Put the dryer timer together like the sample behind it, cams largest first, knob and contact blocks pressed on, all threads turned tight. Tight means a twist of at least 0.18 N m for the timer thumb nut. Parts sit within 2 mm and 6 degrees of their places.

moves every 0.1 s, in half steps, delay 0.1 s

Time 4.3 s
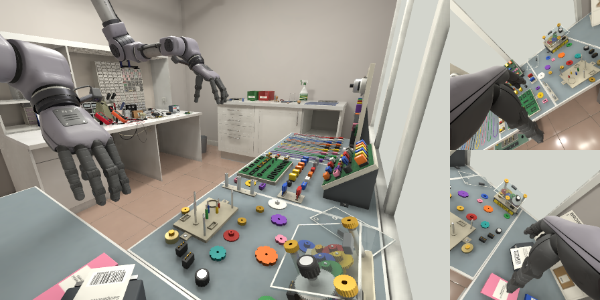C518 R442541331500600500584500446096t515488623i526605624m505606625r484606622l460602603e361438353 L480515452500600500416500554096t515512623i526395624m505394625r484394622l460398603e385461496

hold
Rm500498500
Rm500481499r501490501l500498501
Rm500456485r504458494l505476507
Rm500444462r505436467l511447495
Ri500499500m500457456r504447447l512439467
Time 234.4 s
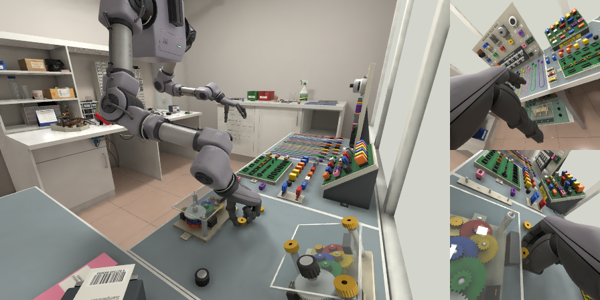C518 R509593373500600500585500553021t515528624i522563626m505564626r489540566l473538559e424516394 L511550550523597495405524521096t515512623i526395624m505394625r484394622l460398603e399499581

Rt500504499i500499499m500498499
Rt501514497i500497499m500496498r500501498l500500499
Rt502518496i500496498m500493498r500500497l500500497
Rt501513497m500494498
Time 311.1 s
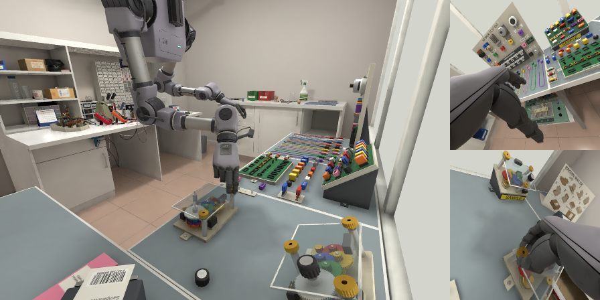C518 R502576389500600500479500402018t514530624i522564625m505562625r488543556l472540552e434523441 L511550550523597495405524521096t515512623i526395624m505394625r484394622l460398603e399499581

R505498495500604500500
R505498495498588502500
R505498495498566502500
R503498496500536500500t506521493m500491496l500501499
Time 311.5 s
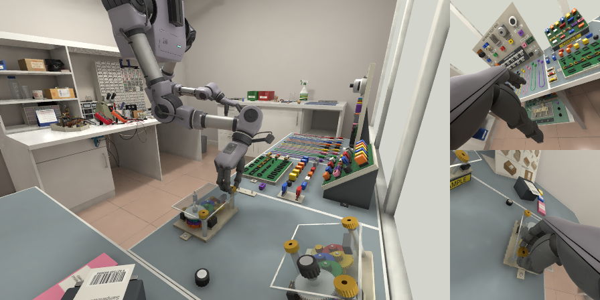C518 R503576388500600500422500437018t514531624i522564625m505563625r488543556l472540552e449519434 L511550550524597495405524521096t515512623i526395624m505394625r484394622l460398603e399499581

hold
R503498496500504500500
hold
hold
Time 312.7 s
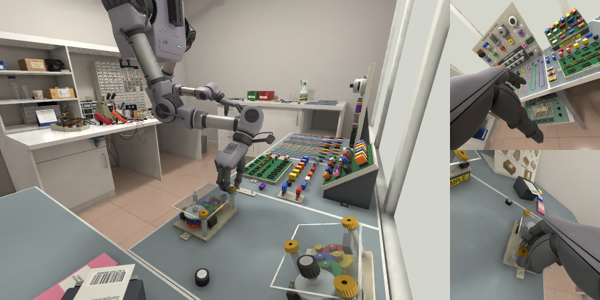C518 R503576388500600501442501419019t515530624i522565625m505563625r488543556l472541551e442521438 L511550550523597495405524521096t515512623i526395624m505394625r484394622l460398603e399499581

R504500498498394498500t501499500i500501500
R502500502500392498500m500501500
R500500502500394500500t500499500i500503500m500501500
R498500502500394500500t499497500i500504500m500503499
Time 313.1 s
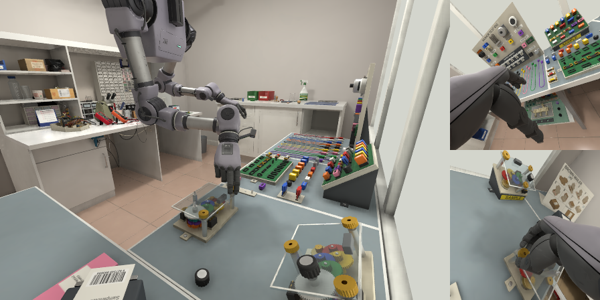C518 R503576388499600500517500401023t516528624i522566625m505565626r488543556l472541551e423523442 L511550550523597495405524521096t515512623i526395624m505394625r484394622l460398603e399499581

R498500502500392498500t499496500i500503500
R496500501500392498500t500497500
R496500499502394498500t500499500r500499503l500499503
R498500500502394500500m500501501r500499505l501497505
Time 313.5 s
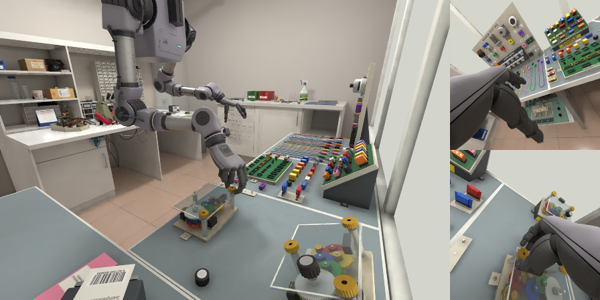C518 R503576389500600499582500443029t516524624i522569625m505568624r488542556l472541551e407523432 L511550550523597495405524521096t515512623i526395624m505394625r484394622l460398603e399499581

R500500500502392500500r500499505l501497505
R498502500502394500500r500499506l500498505
R498500500502392500500r500499505l500500504
R498500500504394501500r500499504l500500503
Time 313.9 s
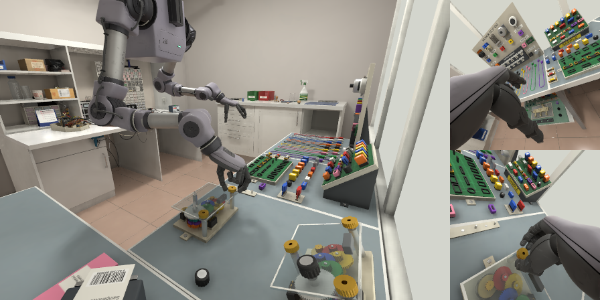C518 R503576389500600498600500509030t516525624i522569625m505569625r489541563l473537557e403521415 L511550550523597495405524521096t515512623i526395624m505394625r484394622l460398603e399499581

R498500498504394501500t499500500
R498498498504394501500
R500498498502394502500r500500501
R500498500502392502500t500502500i500498500m500498500
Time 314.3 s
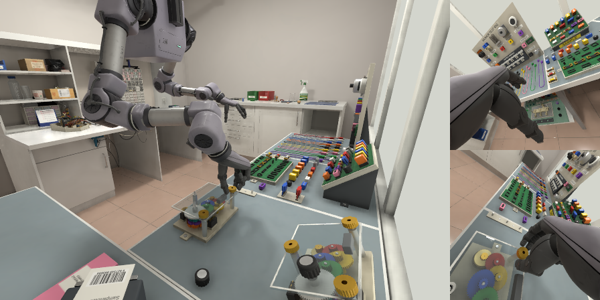C518 R502576388501600498564501577030t515525624i522569625m505569625r489540565l473538559e411516396 L511550550523597495405524521096t515512623i526395624m505394625r484394622l460398603e399499581

R500498500502392504500t500505500i499495500m500495500
R500498500502396504500t500505500i499495500m500495500
R500498500502414504500t500505500i499494500m500495500
R498498500501440504500t500505500i500499500m500494500
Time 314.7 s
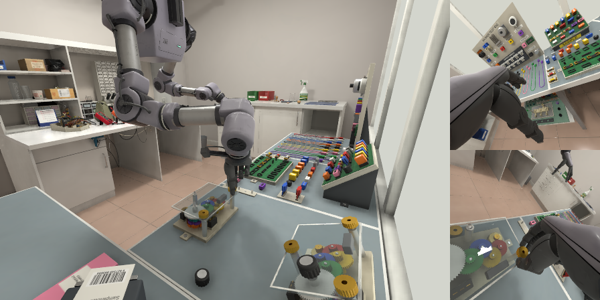C518 R503576388502600500487500599021t515529625i522566626m505564626r489540566l473538559e437516398 L511550550524597495405524521096t515512623i526395624m505394625r484394622l460398603e399499581

R498498500501492504500t500501499i500497499m500499499
R498500500501544504500t501508498i500494498m500497498r500500499
R496500501500580502500t501516495i499490497m500494497r500500497l500500498
R498500500500598500500t502520493i499489497m500491496
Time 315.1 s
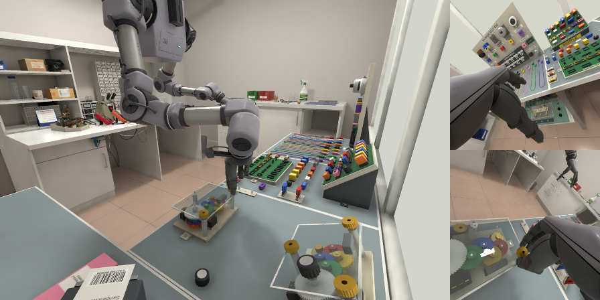C518 R502576388500600499499501600019t515530624i522565625m505563625r489540566l473538559e437516398 L511550550523597495405524521096t515512623i526395624m505394625r484394622l460398603e399499581

R498500502500606500500m500491496r500500497l500500497
R500498502502610500500t503519494i499489497m500490496r500500497
R501498504502608498500l500500498
R501500504500608498500r500500497l500500498
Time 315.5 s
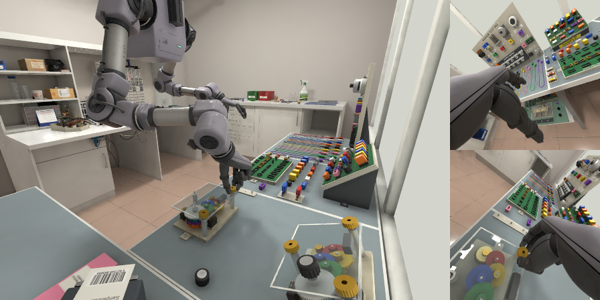C518 R502576388499600499570501572018t514531624i522564625m505563625r489540562l473538556e415516395 L511550550523597495405524521096t515512623i526395624m505394625r484394622l460398603e399499581

R502500504500608498500r500500497l500500498
R502500504500608498500
R502500502500606498500t504520494r500501497l500501498
R504498501500608498500
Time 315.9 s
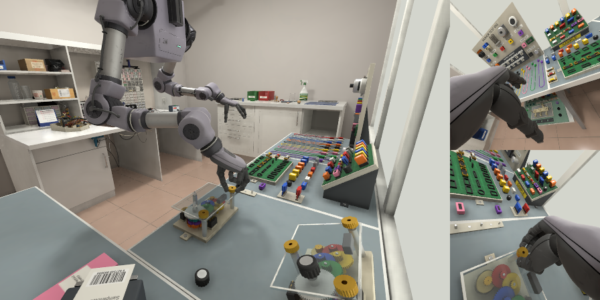C518 R502576388499600500600501491018t514530624i522563625m505562625r488541558l473538554e402521416 L511550550523597495405524521096t515512623i526395624m505394625r484394622l460398603e399499581

R504498501498608500500
R504500501498608500500t504520493m500492497r500501499l500501498
R506500501498608500500
R506498501498608500500
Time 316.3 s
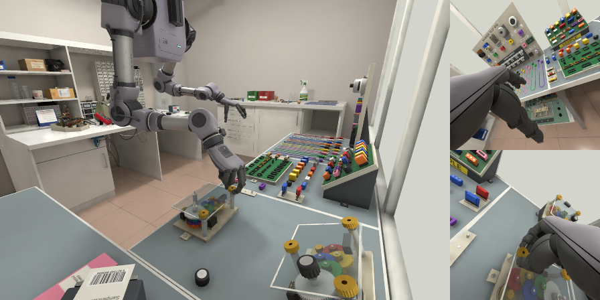C518 R502576388500600501563501422018t514530624i522563625m505562625r488542556l472539551e411523437 L511550550523597495405524521096t515512623i526395624m505394625r484394622l460398603e399499581

R506498499498608500500
R506500499498608500500
R506498499498608500500
R506498497500608500500
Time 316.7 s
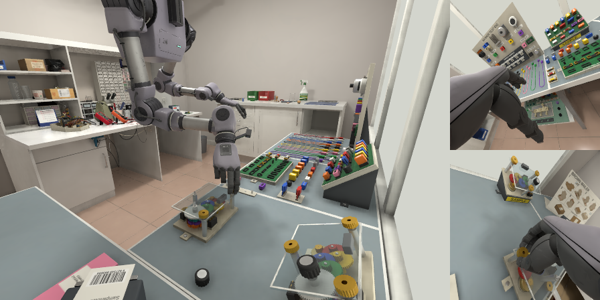C518 R502576388500600500489500401018t514530624i522563625m505562625r488542556l472539551e429523442 L511550550523597495405524521096t515512623i526395624m505394625r484394622l460398603e399499581

R506498497500606500500
R506498497498602500500
R504498498498586502500
R503498496500568502500
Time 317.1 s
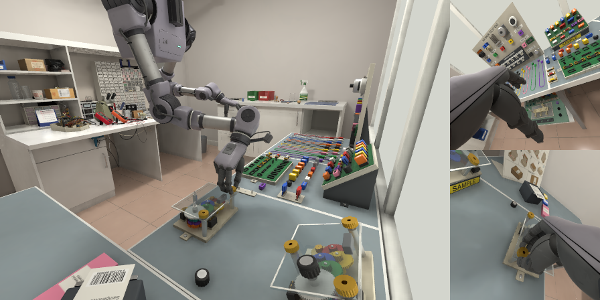C518 R503576388500600499426500433018t514530624i522563625m505562625r488542556l472539551e446520435 L511550550523597495405524521096t515512623i526395624m505394625r484394622l460398603e399499581

R503498496500538500500
R504498498500514500500
hold
hold
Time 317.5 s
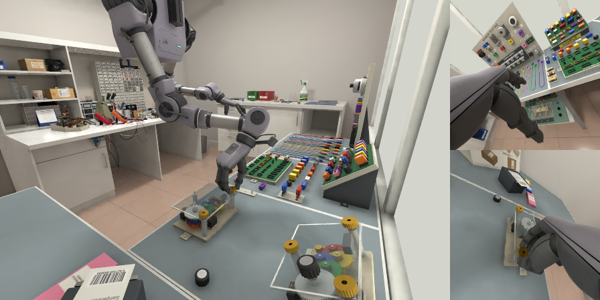C518 R503576388500600500416500446018t514530624i522563625m505562625r488542556l472539551e450519433 L511550550523597495405524521096t515512623i526395624m505394625r484394622l460398603e399499581

R502500498
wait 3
R504498498500472500500t505517495i499492498m500492497r500501500l500501500
R504498498500440500500t502507498i500496499m500497499
R504498498500416500500t499500500i500500499m500501500r500499500l500499500
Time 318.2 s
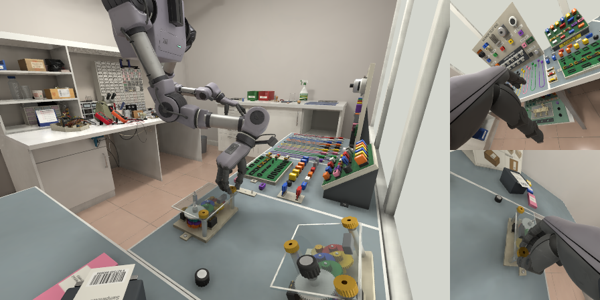C518 R503576388500600500425500434018t515530624i522564626m505562625r488543556l472540551e445520436 L511550550523597495405524521096t515512623i526395624m505394625r484394622l460398603e399499581

R506498497500402500500t499499500i500501500r500499500l500499500
R504498499500394498500m500501500
R502500502500394498500t500500499i500501500
R498500502498394500500t500498500i500502500m500501500
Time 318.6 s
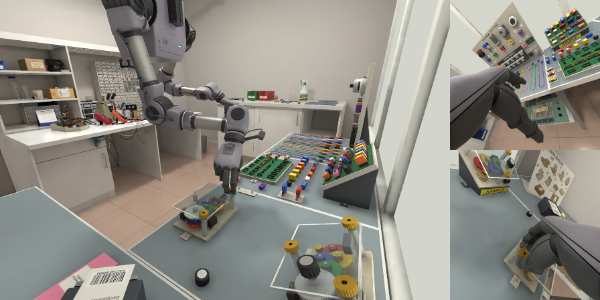C518 R503576388500600501488501401022t514528624i522565626m505565626r488542556l473539551e428523442 L511550550523597495405524521096t515512623i526395624m505394625r484394622l460398603e399499581

R498500502500394498500t499496500i500504500m500504500
R498502502500394498500m500504499
R496502501500396500500t500498500i500503500r500500501l500500501
R498500500502394500500t501500500i500501500m500501500r500499505l500499504
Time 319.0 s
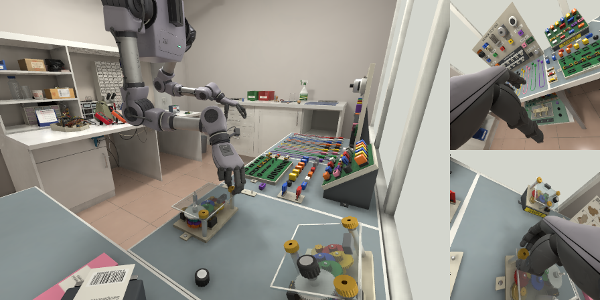C518 R503576389499600499562500422029t514524624i522568626m505568625r488542556l473539551e410523436 L511550550523597495405524521096t515512623i526395624m505394625r484394622l460398603e399499581

R498500500502394500500r500498506l500499506
R498500500502394500500r500498506l500500506
R498500500502396500500r500499505l500500504
R498500500504396499500r500500504l500500503
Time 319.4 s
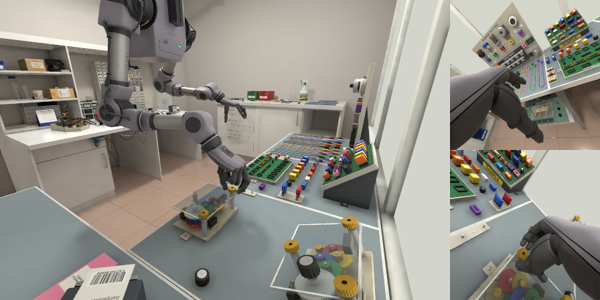C518 R503576389500600498599500489030t515525624i522569626m505569625r489540563l473538557e403521415 L511550550523597495405524521096t515512623i526395624m505394625r484394622l460398603e399499581

R498500500504392501500l500499502
R498500498502392502500
R500500498504394501500
R498500498504392501500
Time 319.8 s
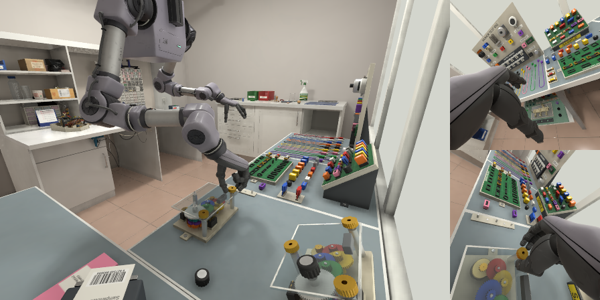C518 R502576388501600498577501563029t515525624i522569626m505569625r489540566l473538560e412516396 L511550550523597495405524521096t515512623i526395624m505394625r484394622l460398603e399499581

R500498498502394502500t500501500i500497500m500498500
R500498500502394504500t500505500i499494500m500495500
R500498500502398504500m500495500
R500498500502412504500t500504500i500499500m500495500
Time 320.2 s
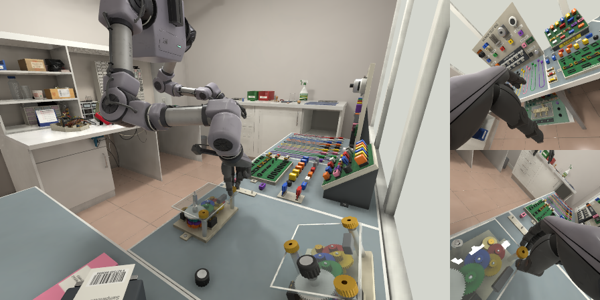C518 R502576388502600499520501598026t515526624i522567626m505567625r489540566l473537560e428516395 L511550550524597495405524521096t515512623i526395624m505394625r484394622l460398603e399499581

R498498500501438504500t500504500m500495500
R498498500501492504500t500499500i500497499m500499500
R496498501501544504500t501507498i499492498m500497498r500500499l500500499
R496500501500580502500t502514496i499490497m500495497r500500497l500500497
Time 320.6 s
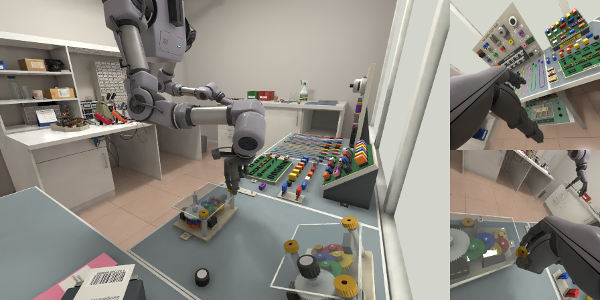C518 R503576388501600500485500599021t514528625i522566626m505563626r489540566l473537560e437516398 L511550550524597495405524521096t515512623i526395624m505394625r484394622l460398603e399499581

R498500500500600500500t502520494i499488497m500491496
R498500502500606500500r500500497
R498500502502608500500t503519494r500500497l500500498
R500500502502610498500l500500498
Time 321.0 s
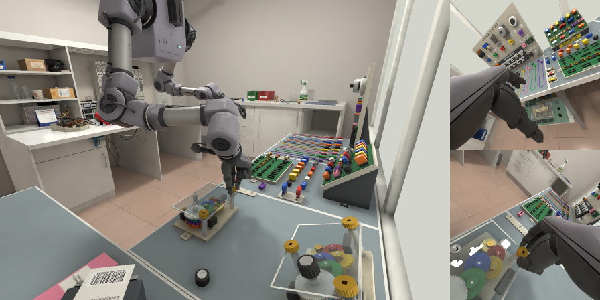C518 R502576388499600499553501584018t514530624i522564626m505562625r489540562l473537557e415516395 L511550550523597495405524521096t515512623i526395624m505394625r484394622l460398603e399499581

R500500502502608498500r500500497l500500498
R502500504502608498500r500501497l500500498
R502500504500606498500
R502500504500608498500r500501498l500501498
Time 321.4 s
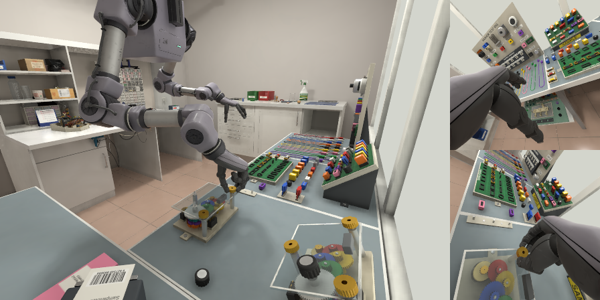C518 R502576388500600500598500521018t514530624i522563626m505562625r488541559l473537554e403519410 L511550550523597495405524521096t515512623i526395624m505394625r484394622l460398603e399499581

R504500503500610500500
R504500501500606500500r500501498l500501498
R504500501498606500500
R506500501498608500500
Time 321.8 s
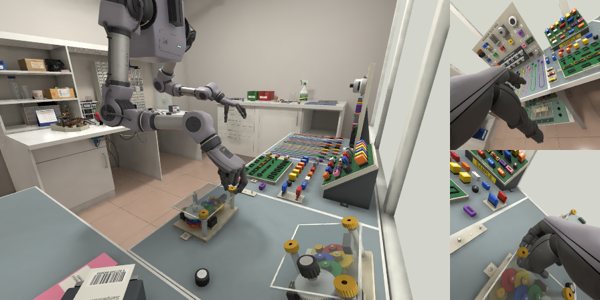C518 R502576388500600501583501445018t514530624i522563626m505562625r488542557l473539552e408523433 L511550550523597495405524521096t515512623i526395624m505394625r484394622l460398603e399499581

R506500501498608500500r500501499l500501499
R506500499498608500500
R506500499498610500500
R506498499498608500500
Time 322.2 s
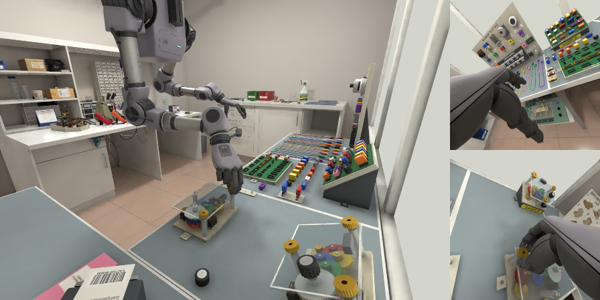C518 R503576388500600500519500402018t513530624i522563626m505562625r488543555l472539551e424523442 L511550550523597495405524521096t515512623i526395624m505394625r484394622l460398603e399499581

R506498497500608500500t506520494l500501500
R504498498500608500500
R504498498500604500500
R504498498500586500500
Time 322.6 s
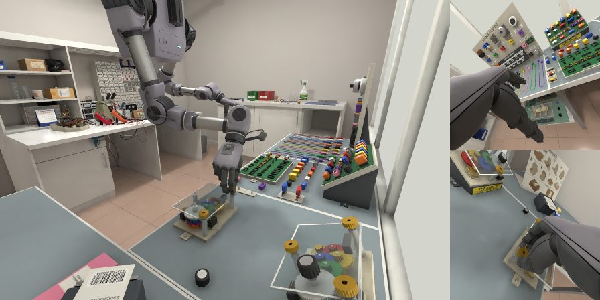C518 R503576388501600500451501413018t514530624i522563626m505562625r488543555l472540551e438522439 L511550550523597495405524521096t515512623i526395624m505394625r484394622l460398603e399499581

R504498498500566502500
R503498496500538502500
hold
hold
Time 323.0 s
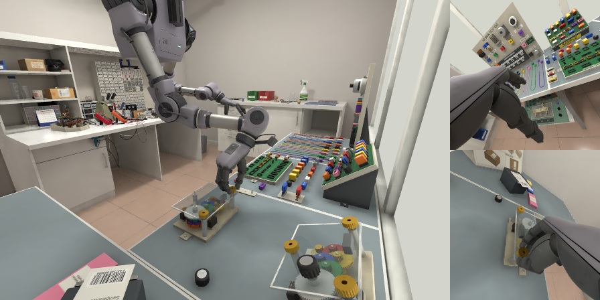C518 R503576388500600500416500445018t514530624i522563626m505562625r488543555l472540551e449519433 L511550550524597495405524521096t515512623i526395624m505394625r484394622l460398603e399499581

hold
R502500498500500500500
hold
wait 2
R504498498498472500500t504517494i499491497m500493497
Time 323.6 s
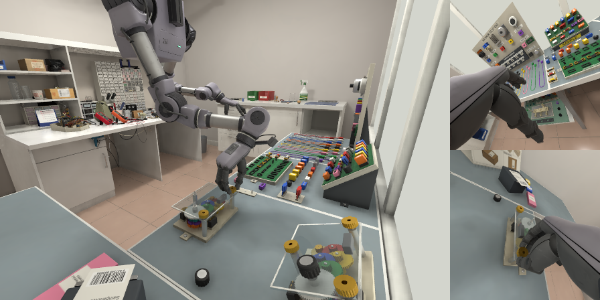C518 R502576388500600500416500446018t515530624i522563626m505562625r488543555l472540551e449519433 L511550550523597495405524521096t515512623i526395624m505394625r484394622l460398603e399499581

R504498498498442500500t501507498i500496499m500497499
R504498498500418498500t500499500i500501500m500500499
R506498497500402498500m500501500
R504500499500394500500t500499500i500501500m500501500
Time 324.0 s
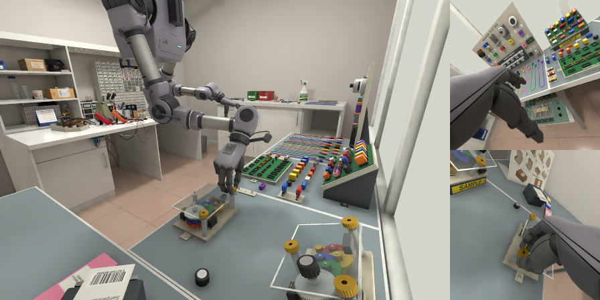C518 R503576388500600500459500409021t514528624i522564626m505564625r488543555l472540551e437522440 L511550550523597495405524521096t515512623i526395624m505394625r484394622l460398603e399499581

R502500502500396500500i500501500
R500500502500394498500t500498500i500503500m500501500
R498500502500396498500t500496500i500505500m500504500r500499502l500499502
R496502502500394498500t500496500m500505500r500499505l500499504
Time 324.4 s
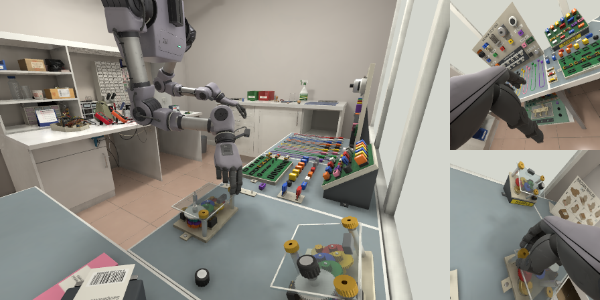C518 R503576389499600500536500407026t515526624i522567626m505566625r488543556l472540551e418524441 L511550550523597495405524521096t515512623i526395624m505394625r484394622l460398603e399499581

R496502501500394498500i500502500m500503500r500499506l500499504
R498500500500394500500t501500500r500499505l500499505
R498500500502394500500t500501500r500499505l500499504
R498500500502394500500r500499504l500499504
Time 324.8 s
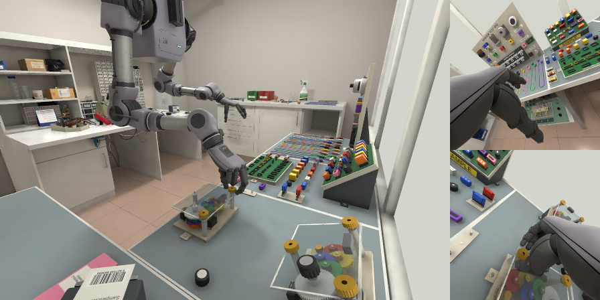C518 R503576389500600499592500461030t515524624i522569626m505569625r489541562l473539557e405523427 L511550550523597495405524521096t515512623i526395624m505394625r484394622l460398603e399499581

R496502501502394500500t500501500r500499503l500499502
R498502500504396501500
R500500500504392501500r500500501
R500498498504394501500r500500501
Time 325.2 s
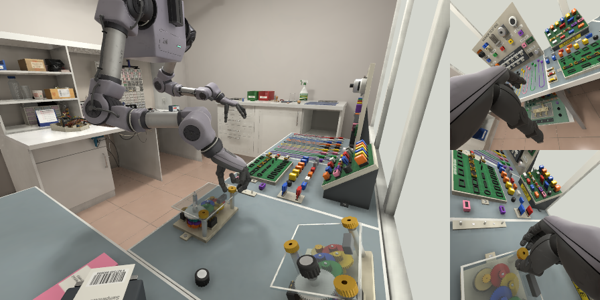C518 R502576389500600498596501528029t515525624i522569626m505569625r489540565l473538559e403519408 L511550550523597495405524521096t515512623i526395624m505394625r484394622l460398603e399499581

R498500498502392502500
R498500498502392502500
R498498500504392503500t500502500i500497500m500498500
R500498500502394504500t500505500i499493500m500495500
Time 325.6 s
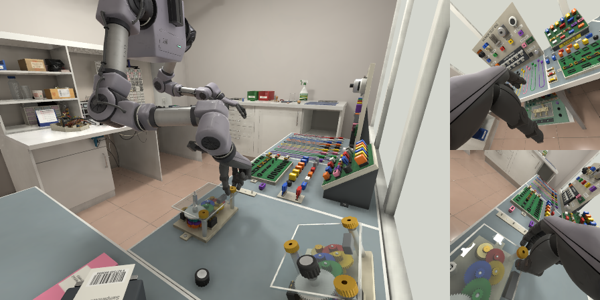C518 R502576388501600498547501588029t515525624i522569626m505569625r489540566l473538559e416516395 L511550550524597495405524521096t515512623i526395624m505394625r484394622l460398603e399499581

R500498500502396504500m500495500
R500498500502412504500t500505500i500498499m500495500
R498498500502438504500t500504500i500499499m500495500
R498498500501492504500t500500499i500497499m500499500
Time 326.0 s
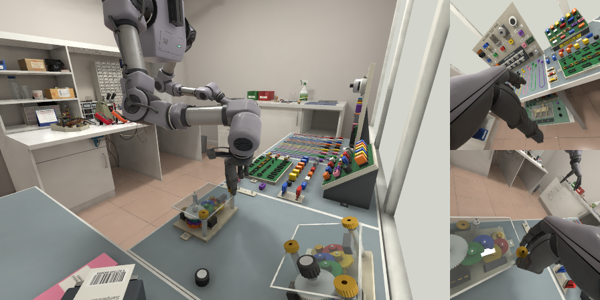C518 R503576388502600500477500597021t515529625i522566626m505563626r489540566l473538559e441515399 L511550550524597495405524521096t515512623i526395624m505394625r484394622l460398603e399499581

R498500500501544504500t500507498i499492499m500497498r500500499
R496500501500578502500t501514496i499489498m500495497r500500497l500500497
R498500500500598500500t502517495i499489497m500493496
R498500500500606500500t503518495i499489497m500492497r500500497
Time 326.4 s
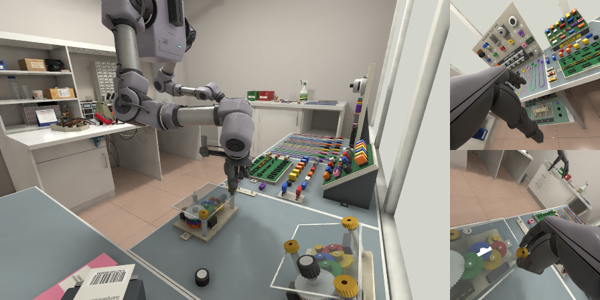C518 R502576388500600499516501599019t514530624i522564626m505563625r489540564l473538558e433516396 L511550550523597495405524521096t515512623i526395624m505394625r484394622l460398603e399499581

R500500502502608500500t504519493i499488496m500491496r500500497l500500498
R500500502502606498500t504519494l500500498
R500500502500604498500m500492497r500500497l500500498
R502500504500604498500r500500497l500501498
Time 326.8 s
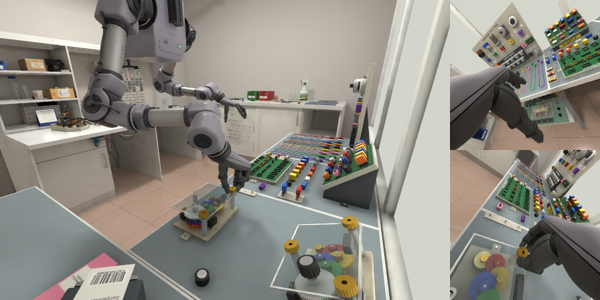C518 R502576388499600499586501551018t515530624i522563626m505562625r489540561l473538555e407517399 L511550550523597495405524521096t515512623i526395624m505394625r484394622l460398603e399499581

R502498504500606498500
R502498504500608498500r500501497l500501498
R504500503500608498500
R504500501500604498500
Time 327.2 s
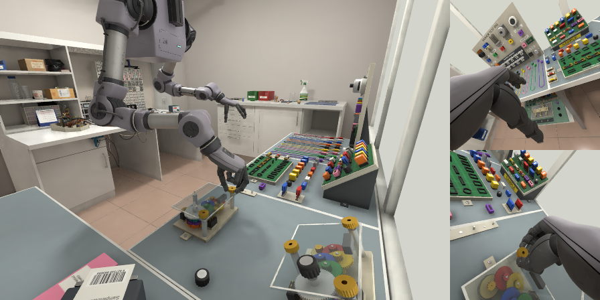C518 R502576388500600500597500476018t514530624i522563626m505562625r488541557l473539552e403522421 L511550550523597495405524521096t515512623i526395624m505394625r484394622l460398603e399499581

R504498501500606500500r500501499l500501499
R504498501498604500500
R506500501498606500500
R506498501498606500500
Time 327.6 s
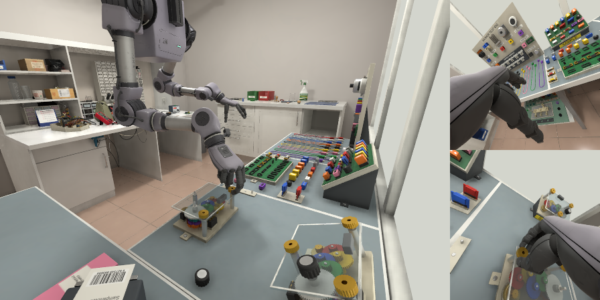C518 R502576388500600500560500420018t514530624i522563626m505562625r488542556l472540552e410523436 L511550550523597495405524521096t515512623i526395624m505394625r484394622l460398603e399499581

R506498499498608500500
R506500499500606500500
R506500499500602500500
R506498497498586500500
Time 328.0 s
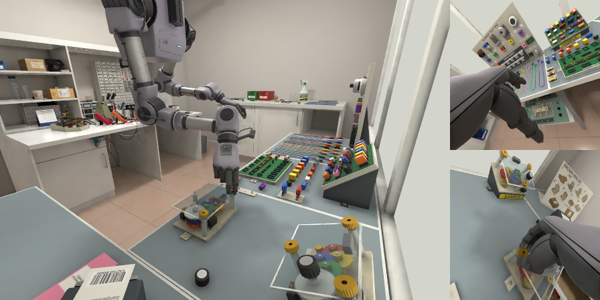C518 R503576388500600500478501403018t514530624i522563625m505562625r488542556l472540551e432523441 L511550550523597495405524521096t515512623i526395624m505394625r484394622l460398603e399499581

R504498498498560500500t504515496i499492498m500494498r500501500
R504498499500508500500t502505499i500497499m500498499
R504498499500454500500t500499500i500501500m500500499r500499500
R502500500500418500500m500501500r500499500
